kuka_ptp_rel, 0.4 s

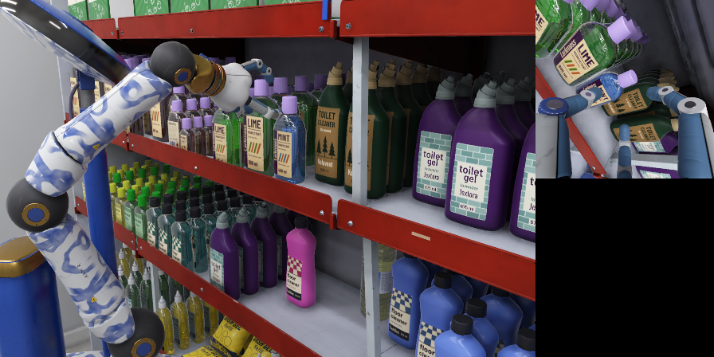R joints -36 -31 -14 83 31 67 28, 302 180 571, 51 80 -33, 82 -33 47, 72, tips 0 -44 146, 38 22 147, -38 22 147. Torso joints 536. Camera 419 -860 696, -10 96 -27, 99 10 -1

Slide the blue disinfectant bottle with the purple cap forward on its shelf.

PTP_REL {A1 -0.35, A2 3.24, A3 2.13, A4 0.02, A5 0.85, A6 -3.85, A7 -0.34}
GRIP(72.4)
